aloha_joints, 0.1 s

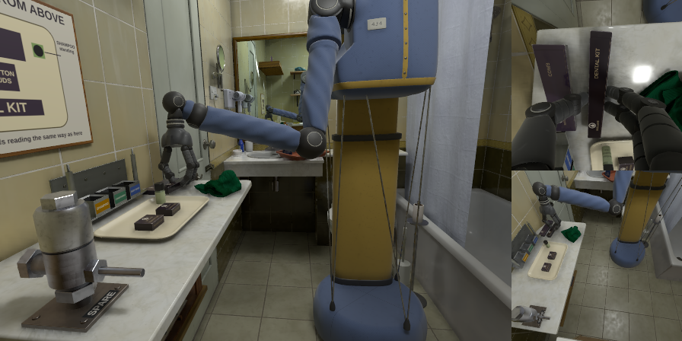R joints 24 4 76 102 -35 -116 -125, 451 -778 30, 13 2 -99, 15 99 4, 25, tips 0 -24 176, 15 23 178, -15 23 178. Torso joints 941. Base. Camera 1367 -398 254, -97 -12 -21, -11 99 -4
[0.411, 0.078, 1.331, 1.788, -0.609, -2.018, -2.180, 0.16, 0.000, -0.024, 0.176, 0.015, 0.023, 0.178, -0.015, 0.023, 0.178, 0.941, 0.000, 0.000, 0.000]

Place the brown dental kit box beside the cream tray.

[0.406, 0.055, 1.309, 1.844, -0.609, -1.981, -2.148, 0.07, 0.000, -0.022, 0.176, 0.015, 0.021, 0.177, -0.015, 0.021, 0.177, 0.941, 0.000, 0.000, 0.000]
